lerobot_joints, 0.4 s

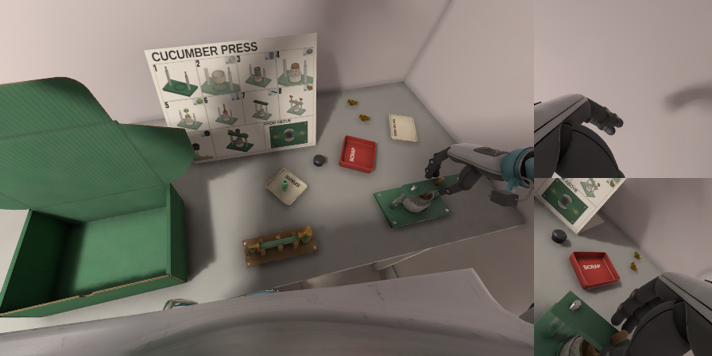R joints -36 53 39 132 57 -65 12, 335 -423 123, -1 1 -100, 100 6 -1, 28, tips 16 26 125, 23 68 126, 5 69 125. L joints 111 12 -45 78 47 -94 35, 580 61 601, 42 -11 -90, -87 22 -44, 96, tips 15 12 123, 21 -106 124, 4 -106 125. Torso joints 341. Base. Camera 125 -8 561, 52 -6 -85, -12 -99 0
{"right_j1.pos": -36.0, "right_j2.pos": 52.6, "right_j3.pos": 38.6, "right_j4.pos": 131.7, "right_j5.pos": 56.9, "right_j6.pos": -65.0, "right_j7.pos": 12.0, "right_grip.pos": 29, "right_thumb_x.pos": 16.4, "right_thumb_y.pos": 25.6, "right_thumb_z.pos": 124.5, "right_index_x.pos": 23.0, "right_index_y.pos": 67.7, "right_index_z.pos": 125.9, "right_middle_x.pos": 4.8, "right_middle_y.pos": 68.6, "right_middle_z.pos": 125.5, "left_j1.pos": 110.7, "left_j2.pos": 12.2, "left_j3.pos": -44.8, "left_j4.pos": 78.1, "left_j5.pos": 46.8, "left_j6.pos": -94.3, "left_j7.pos": 35.0, "left_grip.pos": 100, "left_thumb_x.pos": 15.2, "left_thumb_y.pos": 12.0, "left_thumb_z.pos": 123.1, "left_index_x.pos": 21.2, "left_index_y.pos": -105.6, "left_index_z.pos": 124.2, "left_middle_x.pos": 4.1, "left_middle_y.pos": -106.2, "left_middle_z.pos": 125.3, "t1.pos": 340.5, "forward.pos": 0.0, "left.pos": 0.0, "turn_left.pos": 0.0}

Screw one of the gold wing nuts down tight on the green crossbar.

{"right_j1.pos": -30.9, "right_j2.pos": 60.1, "right_j3.pos": 38.9, "right_j4.pos": 130.1, "right_j5.pos": 56.5, "right_j6.pos": -69.8, "right_j7.pos": 24.5, "right_grip.pos": 42, "right_thumb_x.pos": 15.9, "right_thumb_y.pos": 19.0, "right_thumb_z.pos": 124.5, "right_index_x.pos": 22.0, "right_index_y.pos": 75.3, "right_index_z.pos": 125.9, "right_middle_x.pos": 4.8, "right_middle_y.pos": 74.7, "right_middle_z.pos": 125.5, "left_j1.pos": 110.5, "left_j2.pos": 12.2, "left_j3.pos": -44.9, "left_j4.pos": 78.1, "left_j5.pos": 46.7, "left_j6.pos": -94.2, "left_j7.pos": 35.0, "left_grip.pos": 100, "left_thumb_x.pos": 15.2, "left_thumb_y.pos": 12.0, "left_thumb_z.pos": 123.1, "left_index_x.pos": 21.2, "left_index_y.pos": -105.6, "left_index_z.pos": 124.3, "left_middle_x.pos": 4.1, "left_middle_y.pos": -106.2, "left_middle_z.pos": 125.3, "t1.pos": 341.6, "forward.pos": 0.0, "left.pos": 0.0, "turn_left.pos": 0.0}
